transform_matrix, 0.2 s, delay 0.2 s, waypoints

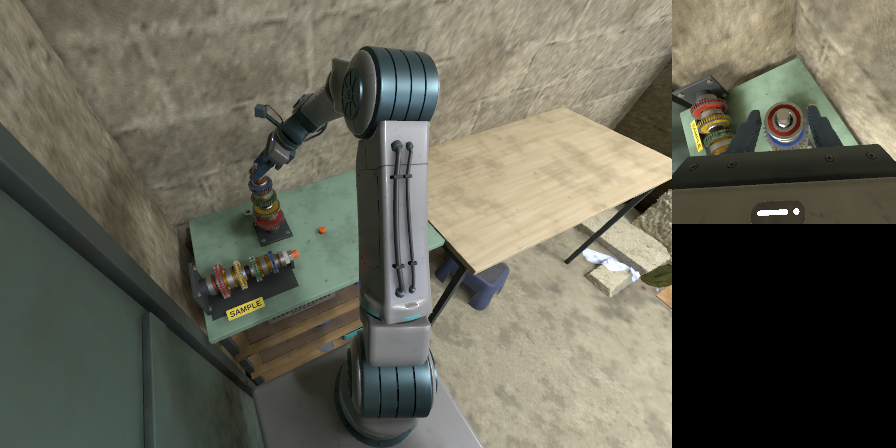R 648 54 263, 28 66 -70, 92 -39 0, 56. Camera -6 117 746, 60 -28 -75, -42 -91 0
matrix: 0.278 0.920 0.275 0.648 0.646 -0.391 0.656 0.054 0.711 -0.004 -0.703 0.263; gripper: 0.056

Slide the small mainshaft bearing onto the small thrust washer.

matrix: 0.277 0.920 0.278 0.648 0.651 -0.392 0.650 0.054 0.707 0.001 -0.707 0.265; gripper: 0.054
